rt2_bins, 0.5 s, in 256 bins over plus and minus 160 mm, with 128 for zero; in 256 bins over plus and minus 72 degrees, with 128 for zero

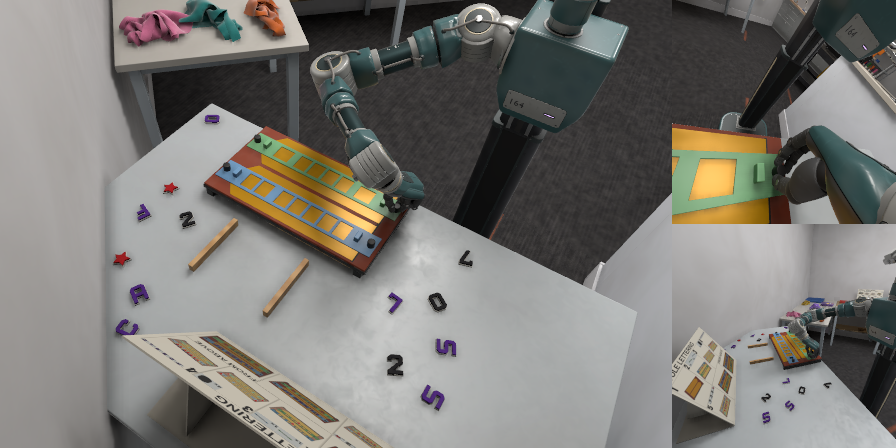R 388 -157 21, 1 0 -100, -86 51 -1, 8, tips 16 35 124, 24 59 125, 6 57 125, -10 43 56, -22 42 51. Base. Camera 1106 47 886, -54 -27 -79, -52 85 6

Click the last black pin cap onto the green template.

0 128 129 135 128 128 128 255 128 128 128 128 128 128 128 129 129 128 128 128 128 128 128 128 128 128
